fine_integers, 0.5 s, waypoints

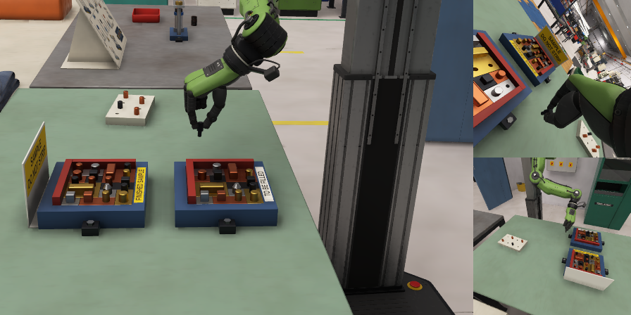R 342 -568 100, -27 -10 -96, 14 -99 6, 2, tips 17 33 124, 17 55 126, 7 45 62, -11 43 56. Base. Camera 1586 -702 558, -91 16 -39, 15 99 4
34165,-56785,10017,30251,1964,-4276,184,1734,3340,12394,1740,5532,12605,672,4516,6246,-1074,4277,5601,0,0,0

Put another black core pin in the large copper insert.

35138,-55847,10020,30519,1671,-4146,0,1949,4753,11915,1884,3964,11983,674,4476,6264,-1076,4279,5594,2,-1,0
